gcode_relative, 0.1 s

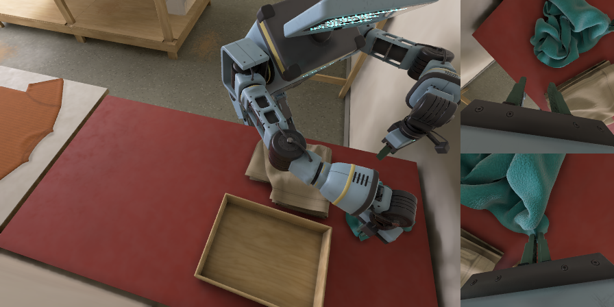R 692 -190 49, 4 2 -100, 99 10 4, 5. L 549 2 167, 0 0 -100, -10 -99 0, 44. Base. Camera 635 -651 833, -45 27 -85, 52 85 0

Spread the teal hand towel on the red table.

T1 G91 G1 X-0.4 Y-0.6 Z12.0 A0.0 B-0.9 C-1.6 S5.9
